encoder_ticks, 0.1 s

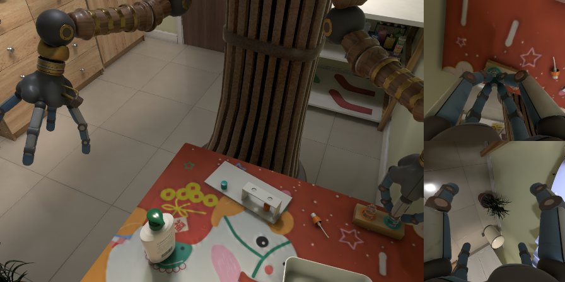R joints 2 4 3 99 0 -73 45, 707 -300 200, 50 -5 -87, 54 -76 35, 195, tips 0 -110 179, 110 0 179, 0 109 179, -110 0 179. L joints 13 -4 31 96 2 -92 116, 370 554 75, 0 0 -100, 95 -32 0, 17, tips 0 19 179, 18 -1 180, 0 -18 180, -18 1 180. Torso joints 597. Base. Camera 1004 375 762, -63 -36 -69, -50 87 0
2073,2097,2087,3173,2045,1215,2557,195,0,-110,179,110,0,179,0,109,179,-110,0,179,2201,1997,2405,3137,2075,1001,3372,17,0,19,179,18,-1,180,0,-18,180,-18,1,180,597,0,0,2048

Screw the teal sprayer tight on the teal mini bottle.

2073,2097,2086,3173,2045,1215,2557,195,0,-110,179,110,0,179,0,109,179,-110,0,179,2189,1997,2416,3133,2075,1005,3101,0,0,8,174,4,0,172,0,-4,172,-5,0,172,597,0,0,2048
